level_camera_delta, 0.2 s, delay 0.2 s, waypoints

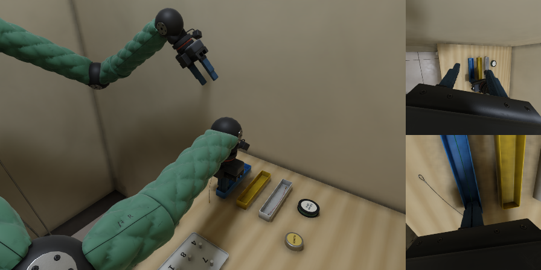R 65 544 597, 0 100 0, 80 0 -60, 1. L 18 251 815, 59 81 -9, 52 -46 -72, 60. Camera 566, 0 50 87, 100 0 0

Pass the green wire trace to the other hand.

R500501501500500500507 L500500500500500500500
